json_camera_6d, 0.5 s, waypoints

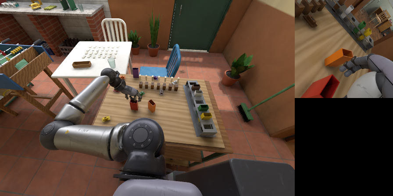R -84 4 652, 0 61 79, 99 12 -9, 57, tips 13 4 105, 20 74 105, 5 74 105, -8 34 55. Base. Head -85 52. Camera 1419, 0 -61 -79
{"arm": {"position": [-0.084, 0.004, 0.652], "rotation": [0.150, -0.780, 0.607, 0.989, 0.119, -0.091], "gripper": 0.057, "thumb": [0.013, 0.004, 0.105], "index": [0.020, 0.074, 0.105], "middle": [0.005, 0.074, 0.105], "ring": [-0.008, 0.034, 0.055]}, "base": [0.000, 0.000, 0.000], "head": [-1.484, 0.907]}

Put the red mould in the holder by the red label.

{"arm": {"position": [-0.084, 0.025, 0.677], "rotation": [0.150, -0.779, 0.609, 0.989, 0.118, -0.092], "gripper": 0.034, "thumb": [0.013, 0.016, 0.105], "index": [0.020, 0.061, 0.105], "middle": [0.005, 0.062, 0.105], "ring": [-0.008, 0.034, 0.055]}, "base": [0.000, 0.000, 0.000], "head": [-1.484, 0.907]}
